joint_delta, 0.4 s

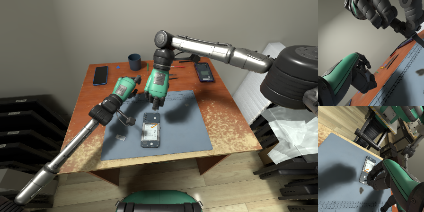R joints 91 14 -93 66 117 -94 -119, 472 -1 847, 7 8 -99, -98 20 -6, 0, tips 13 38 125, 21 48 122, 4 54 123, -9 33 67, -19 34 62. L joints 15 30 -27 103 -3 -7 23, 590 99 824, 73 -26 -63, -52 38 -76, 10, tips 17 -29 107, 18 -65 108, 6 -43 74, -10 -40 66, -21 -40 60. Torso joints 217. Base. Head 0 44. Camera 148 0 1258, 60 0 -80, 0 -100 0

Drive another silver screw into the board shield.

R505505492506510512512501t498508497i500499500m501495498r500500500l501500500 L500500500501500499500499t500500500i500501500m500500500r500500499l500500500 B500500500 E500500
